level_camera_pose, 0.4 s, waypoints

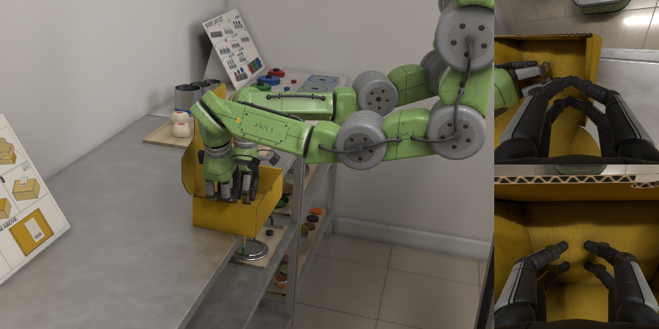R 11 704 1431, 0 100 1, -29 0 -96, 22, tips 19 -20 145, 18 19 145, -18 19 145, -18 -19 145. L -32 636 1298, 11 93 36, -29 37 -88, 0, tips 19 -2 143, 18 -10 148, -18 -11 148, -18 -3 141. Base. Camera 720, 1 39 92, 100 -3 0
R503676608500600501471500404022t500500500i500500500m500500500r500500500 L492659575511593536471537412000t500500500i500500500m500500500r500500500 B500500500

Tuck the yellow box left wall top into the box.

R503677608501600500469500405028t500497501i500503501m500503501r500497501 L492653573510595529470530409012t500520503i500492498m500494498r500521506
